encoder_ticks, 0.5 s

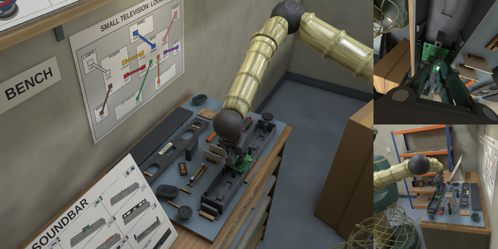R joints 111 32 63 113 105 96 5, 618 -143 79, -18 -42 -89, 93 -36 -2, 16. Torso joints 570. Base. Camera 631 727 897, 15 -77 -62, -98 -18 -1
3314,2414,2763,3332,3239,3143,2104,16,570,0,0,2048

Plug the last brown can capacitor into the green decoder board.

3339,2406,2776,3320,3223,3163,1997,22,570,0,0,2048
